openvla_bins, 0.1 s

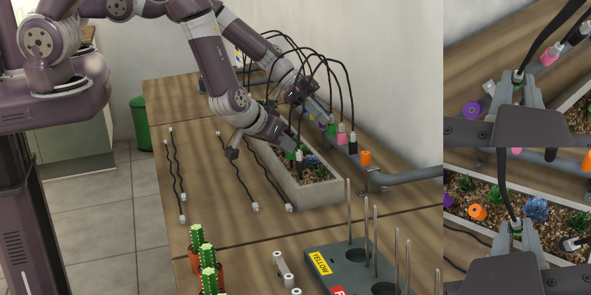R 151 -5 1243, 62 42 67, 65 21 -73, 16. L 278 -79 1410, 67 73 -13, -56 37 -74, 16. Base. Camera 589, -12 -92 -37

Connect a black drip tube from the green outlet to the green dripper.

128 128 128 128 128 128 81 128 128 128 128 128 128 81 128 128 128
